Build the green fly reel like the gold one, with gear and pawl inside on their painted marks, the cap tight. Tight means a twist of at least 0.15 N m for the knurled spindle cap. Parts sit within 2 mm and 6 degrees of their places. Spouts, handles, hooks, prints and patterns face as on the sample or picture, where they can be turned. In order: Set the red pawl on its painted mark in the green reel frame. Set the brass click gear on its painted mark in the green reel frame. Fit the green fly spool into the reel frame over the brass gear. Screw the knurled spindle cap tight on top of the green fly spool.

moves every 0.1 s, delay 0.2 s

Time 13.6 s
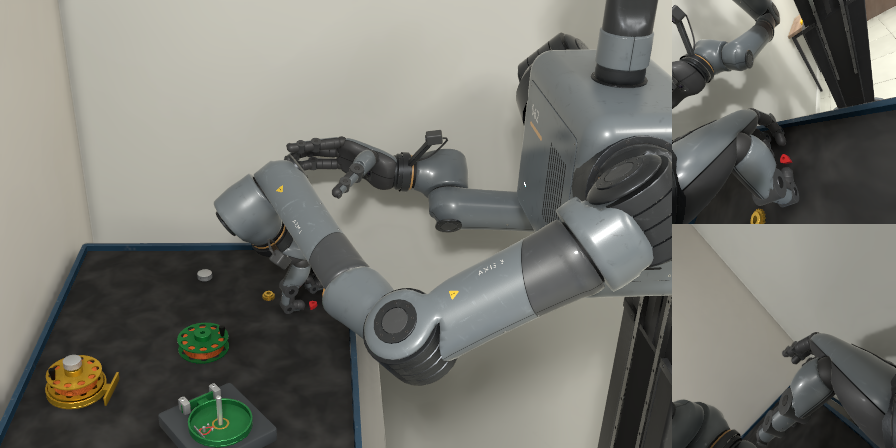C529 R491654573423506437437479575096t517487622i529606623m506607625r482607621e630668577 L492696541499600500417499444019t517479607i526430608m506456575r487460566e521652460

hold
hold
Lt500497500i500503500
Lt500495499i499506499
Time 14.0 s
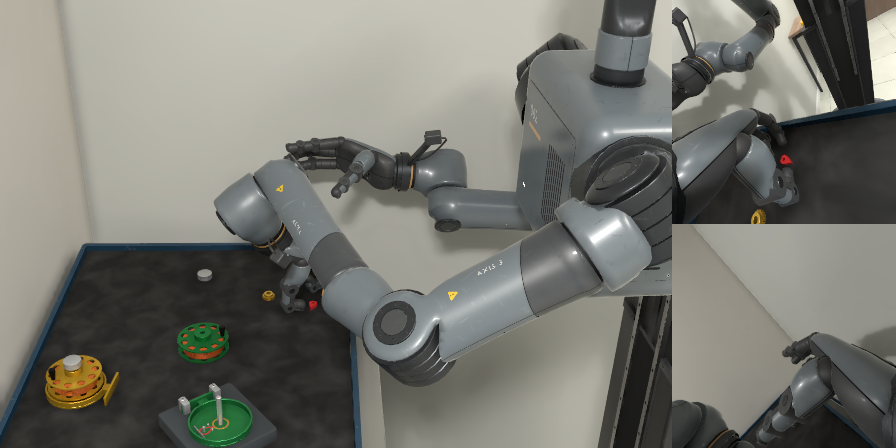C529 R491654573423506437437479575096t517487622i529606623m506607625r482607621e630668578 L492696541499600500418499443020t517479608i526428610m506456575r487460566e521652459

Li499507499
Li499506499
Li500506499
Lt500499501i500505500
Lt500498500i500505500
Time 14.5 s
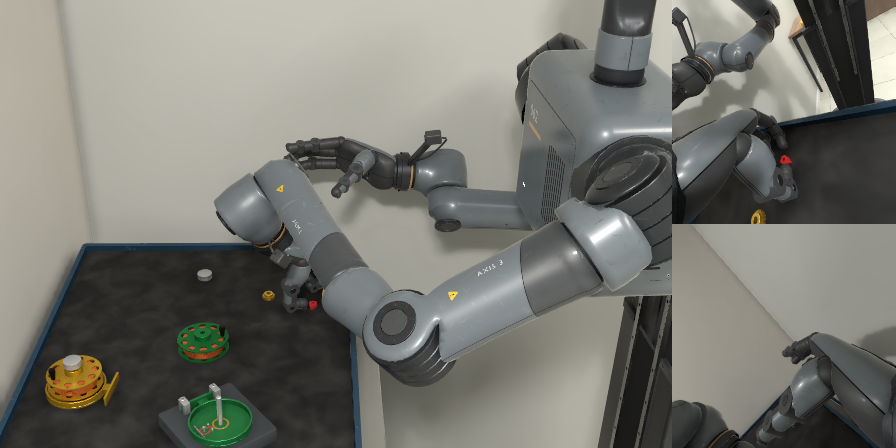C529 R491654573423506437437479575096t517487622i529606623m506607625r482607621e630668578 L492696541499600500418499443012t517474607i526435609m506456575r487460566e522652459

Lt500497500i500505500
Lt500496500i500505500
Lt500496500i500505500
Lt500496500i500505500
